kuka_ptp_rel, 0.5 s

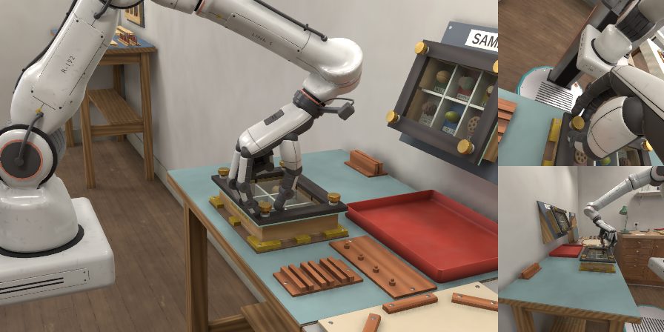R joints 17 25 92 -43 122 135, 475 -146 93, 1 1 -100, -97 25 -1, 27, tips 21 42 176, 34 92 178, 9 91 177, -14 59 81, -31 58 74. Torso joints 469. Base. Camera 14 -1145 555, 37 87 -33, 92 -39 1

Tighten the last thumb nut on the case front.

PTP_REL {A1 -11.40, A2 -11.11, A3 15.70, A4 -13.90, A5 -21.08, A6 -25.77}
GRIP(31.2)
SET_thumb({thumb_x -0.1, thumb_y -0.1, thumb_z 1.0})
SET_index({index_x -0.3, index_y -1.0, index_z 0.7})
SET_middle({middle_x 0.0, middle_y -0.9, middle_z 0.1})
SET_ring({ring_x 0.2, ring_y -1.9, ring_z 9.1})
SET_little({little_x 0.9, little_y -1.5, little_z 6.3})
